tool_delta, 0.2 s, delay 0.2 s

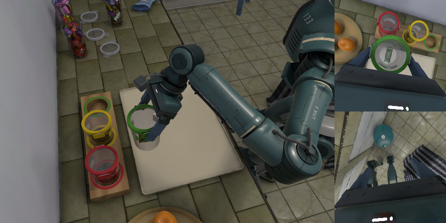R 321 578 1062, 0 100 0, 48 0 88, 110. L -56 554 429, -47 87 -14, -27 1 96, 98. Base. Camera 772, 0 77 64, 100 0 0

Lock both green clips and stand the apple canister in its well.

R500500500 L543584513500501500490 B500500500
